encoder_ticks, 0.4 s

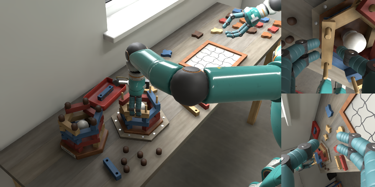R joints 95 88 -103 124 34 -5 -123, 489 -165 197, 56 66 -51, -33 -39 -86, 28, tips 0 -23 146, 12 22 147, -12 22 147. L joints 84 85 -84 92 -82 75 -29, 468 426 120, 0 2 -100, 59 -81 -2, 26, tips 0 22 145, 12 -21 146, -12 -21 146. Torso joints 477. Base. Camera -150 1027 924, 54 -54 -65, -71 -70 0
3125,3047,873,3464,2436,1988,646,28,0,-23,146,12,22,147,-12,22,147,3000,3010,1093,3097,1119,2899,1714,26,0,22,145,12,-21,146,-12,-21,146,477,0,0,2048

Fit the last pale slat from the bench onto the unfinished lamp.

3125,3047,873,3464,2436,1988,646,28,0,-23,145,12,22,147,-12,22,147,3043,3030,1123,3119,1142,2967,1700,29,0,24,146,12,-22,146,-12,-22,146,477,0,0,2048
